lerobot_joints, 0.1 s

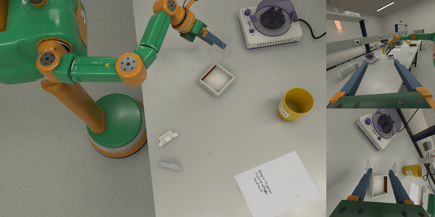R joints 92 20 -86 83 -129 83 21, 547 -98 112, 66 -14 -74, 47 -70 54, 49. L joints 73 120 -82 81 6 90 -98, 272 349 255, 62 -78 -7, -78 -62 -4, 80. Torso joints 799. Camera 382 -607 914, -4 36 -93, 99 -12 -9
{"right_j1.pos": 91.9, "right_j2.pos": 20.0, "right_j3.pos": -86.4, "right_j4.pos": 82.5, "right_j5.pos": -129.5, "right_j6.pos": 83.1, "right_j7.pos": 21.3, "right_grip.pos": 61, "left_j1.pos": 72.5, "left_j2.pos": 120.2, "left_j3.pos": -81.6, "left_j4.pos": 81.4, "left_j5.pos": 5.6, "left_j6.pos": 89.7, "left_j7.pos": -98.0, "left_grip.pos": 100, "t1.pos": 799.0}

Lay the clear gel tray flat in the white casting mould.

{"right_j1.pos": 93.3, "right_j2.pos": 13.9, "right_j3.pos": -88.4, "right_j4.pos": 67.6, "right_j5.pos": -127.0, "right_j6.pos": 78.7, "right_j7.pos": 5.4, "right_grip.pos": 64, "left_j1.pos": 72.5, "left_j2.pos": 120.1, "left_j3.pos": -81.6, "left_j4.pos": 81.3, "left_j5.pos": 5.7, "left_j6.pos": 89.8, "left_j7.pos": -98.0, "left_grip.pos": 100, "t1.pos": 799.0}
